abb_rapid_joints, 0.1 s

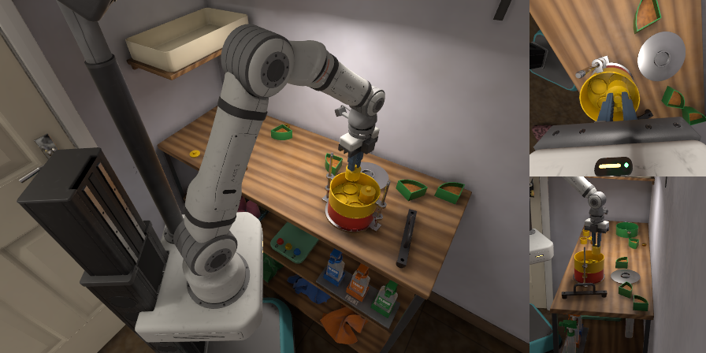R joints -37 22 106 0 52 -89, 460 299 180, 0 0 -100, 82 58 0, 14. Torso joints 433. Base. Camera 236 -379 810, -5 72 -70, 100 0 -7
MoveAbsJ [-36.7,21.7,106.1,0.4,52.2,-89.0], vmax, fine, tool0;
g_MoveTo 14.1;
Set_torso [433.1];
Set_base [0.0,0.0,0.0];

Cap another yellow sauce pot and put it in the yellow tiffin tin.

MoveAbsJ [-36.7,22.1,106.2,0.4,51.7,-88.9], vmax, fine, tool0;
g_MoveTo 0.5;
Set_base [0.2,0.0,0.0];
